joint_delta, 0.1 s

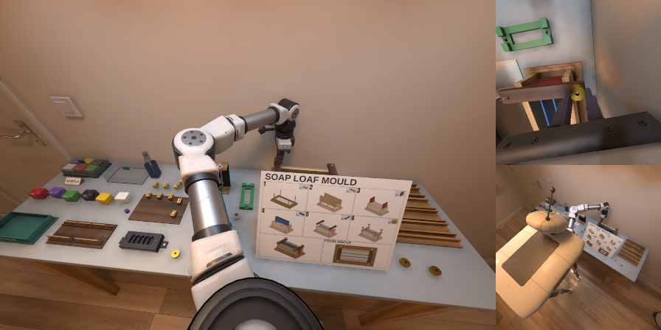R joints -33 100 95 80 79 86 38, 833 -73 992, 0 0 -100, 100 9 0, 24. Torso joints 690. Base. Camera 252 8 1487, 73 7 -68, 10 -100 0

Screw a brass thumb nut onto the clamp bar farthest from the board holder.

R499488488497513509766476 B500500500
